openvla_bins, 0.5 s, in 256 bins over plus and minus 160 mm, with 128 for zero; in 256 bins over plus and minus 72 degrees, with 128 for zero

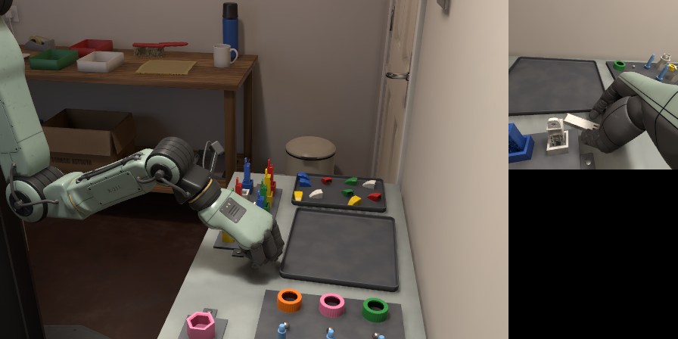R 18 158 1060, 25 67 70, 80 27 -54, 11, tips 20 35 149, 21 78 150, 8 53 89, -13 48 80. Base. Camera 617, 1 -91 -42

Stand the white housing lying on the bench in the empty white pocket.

128 132 130 128 128 128 0 127 135 128 129 120 128 128 128 128 128 128 128 128 128 128
